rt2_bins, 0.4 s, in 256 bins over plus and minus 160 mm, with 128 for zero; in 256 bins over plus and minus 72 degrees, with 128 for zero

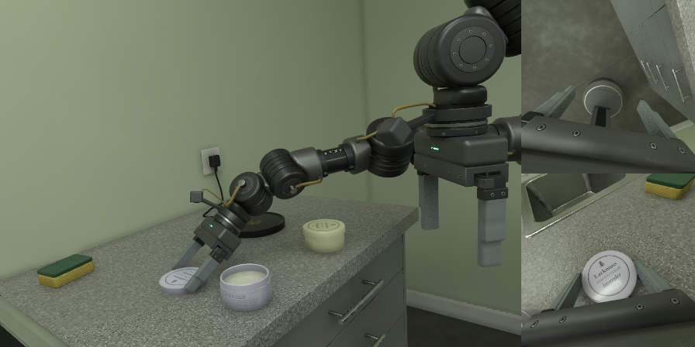R 893 -250 16, 71 28 -65, 36 -93 -1, 92. L 524 60 162, 0 0 -100, 0 -100 0, 110. Camera 780 485 343, -7 -98 -19, -99 9 -9

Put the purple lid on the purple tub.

0 122 128 145 128 128 134 74 128 128 128 128 128 128 0
